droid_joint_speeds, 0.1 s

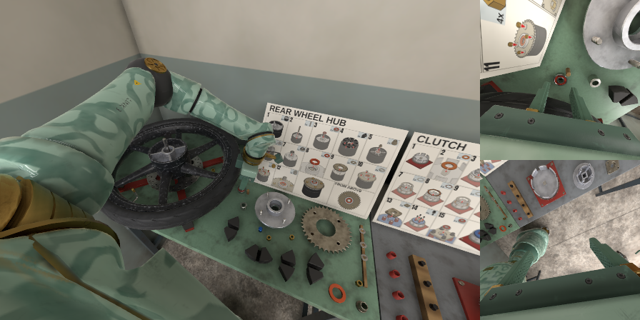R joints 27 133 -18 112 159 -97 33, 314 -476 381, 1 0 -100, 0 -100 0, 110. L joints 103 36 -128 93 -111 80 -33, 475 268 56, -10 18 -98, -90 -43 1, 39. Torso joints 331. Base. Head 35 45. Camera 135 47 570, 58 41 -71, 57 -82 0

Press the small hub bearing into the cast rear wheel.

[0.00, 0.01, 0.01, 0.01, 0.00, 0.00, 0.01, 0.00, -0.11, -0.02, 0.00, -0.09, -0.02, -0.08, 0.00, 0.64, 0.000, 0.000, 0.000, 0.00, 0.00, 0.00]
